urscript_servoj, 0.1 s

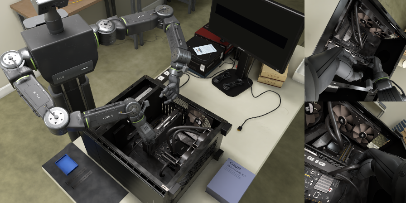R joints 68 -4 -89 75 42 -73 79, 495 169 169, -17 11 -98, 98 14 -15, 4, tips 9 29 105, 21 44 105, 4 48 105, -9 36 47, -18 36 43. L joints 76 89 -83 114 115 -55 100, 440 286 315, 11 -94 -31, -30 -33 90, 18, tips 13 -18 104, 13 -61 105, 6 -37 62, -9 -34 55, -18 -33 50. Torso joints 776. Base. Camera 1099 -192 1169, -58 36 -73, 56 83 -2
servoj([1.1807, -0.0731, -1.5457, 1.3133, 0.7279, -1.2725, 1.3787]) # right
rq_move(241) # right
set_thumb([0.009, 0.029, 0.105]) # right
set_index([0.021, 0.044, 0.105]) # right
set_middle([0.004, 0.048, 0.105]) # right
set_ring([-0.009, 0.036, 0.047]) # right
set_little([-0.018, 0.036, 0.043]) # right
servoj([1.3181, 1.5464, -1.4477, 1.9913, 1.9999, -0.9679, 1.7452]) # left
rq_move(197) # left
set_thumb([0.013, -0.018, 0.104]) # left
set_index([0.013, -0.061, 0.105]) # left
set_middle([0.006, -0.037, 0.062]) # left
set_ring([-0.009, -0.034, 0.055]) # left
set_little([-0.018, -0.033, 0.050]) # left
set_torso([0.776])
set_base([0.000, 0.000, 0.0000])

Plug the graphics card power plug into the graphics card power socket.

servoj([1.1784, -0.0770, -1.5462, 1.2990, 0.7300, -1.2687, 1.3729]) # right
rq_move(255) # right
set_thumb([0.015, 0.052, 0.096]) # right
set_index([0.018, 0.035, 0.101]) # right
set_middle([0.004, 0.038, 0.100]) # right
set_ring([-0.009, 0.035, 0.047]) # right
set_little([-0.018, 0.036, 0.042]) # right
servoj([1.3186, 1.5438, -1.4472, 1.9890, 1.9996, -0.9694, 1.7463]) # left
set_little([-0.018, -0.033, 0.049]) # left
set_base([0.000, 0.000, -0.0005])
